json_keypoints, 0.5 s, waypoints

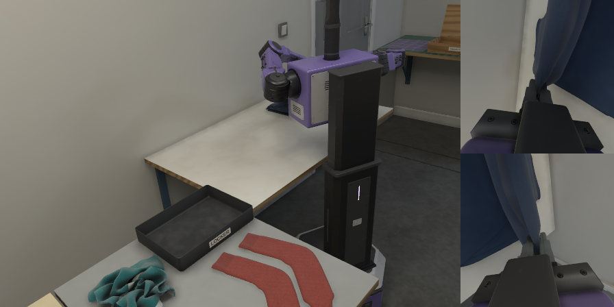R 660 -275 153, 65 28 -71, 65 29 70, 14. L 577 -88 152, 64 28 -71, -65 -30 -70, 9. Base. Camera -1343 937 900, 84 -28 -46, -36 -93 -10
{"right": {"points": [582.4, -308.1, 238.3, 649.2, -280.0, 141.2, 671.1, -270.0, 165.1]}, "left": {"points": [499.5, -122.2, 237.5, 567.4, -92.8, 141.9, 586.4, -84.0, 162.6]}, "base": [0.0, 0.0, 0.000]}

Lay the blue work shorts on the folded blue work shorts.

{"right": {"points": [509.2, -336.6, 166.9, 583.9, -305.0, 77.4, 601.1, -297.1, 99.1]}, "left": {"points": [425.7, -150.3, 166.1, 500.9, -117.3, 77.6, 516.6, -110.2, 97.6]}}
